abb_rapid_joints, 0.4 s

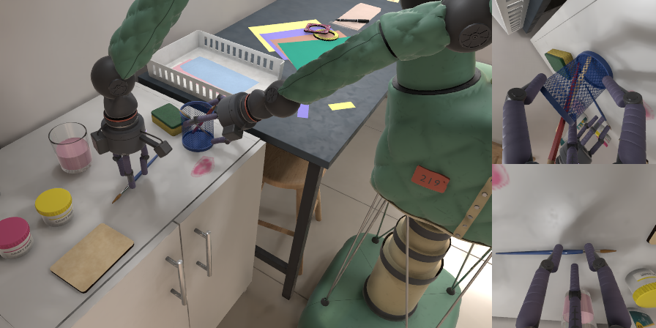R joints 45 48 7 73 -23 40 20, 465 -597 28, 0 0 -100, 75 66 0, 40. L joints -65 69 61 22 121 11 -49, 263 -562 64, 8 -81 -58, -6 58 -81, 92. Torso joints 245. Camera 872 -52 656, -63 -39 -67, -56 83 5
T_ROB_R: MoveAbsJ [44.8,48.2,6.8,72.6,-22.5,40.0,19.7], vmax, fine, tool0;
T_ROB_R: g_MoveTo 40.4;
T_ROB_L: MoveAbsJ [-64.6,69.3,60.7,22.1,121.3,11.1,-49.5], vmax, fine, tool0;
T_ROB_L: g_MoveTo 92.4;
Set_torso [244.5];

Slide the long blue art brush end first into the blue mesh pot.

T_ROB_R: MoveAbsJ [44.7,48.9,7.6,72.9,-23.3,38.5,20.9], vmax, fine, tool0;
T_ROB_L: MoveAbsJ [-64.5,69.5,60.7,21.9,121.4,11.2,-49.5], vmax, fine, tool0;
T_ROB_L: g_MoveTo 87.0;
